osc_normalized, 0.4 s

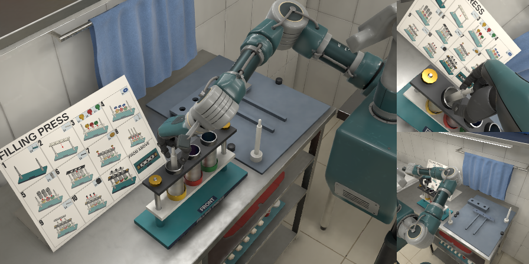R 435 257 224, 1 0 -100, 99 16 1, 13, tips 15 27 124, 15 67 125, 7 43 71, -10 40 63, -22 39 57. Base. Camera -121 808 1036, 48 -55 -68, -76 -65 -1

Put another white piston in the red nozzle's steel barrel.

[-0.001, 0.001, 0.102, 0.000, 0.000, 0.000, 0.72, 0.000, 0.000, 0.000, 0.000, 0.000, 0.000, -0.006, -0.001, 0.006, 0.000, 0.000, 0.013, 0.004, -0.001, 0.013, 0.000, 0.000, 0.000]
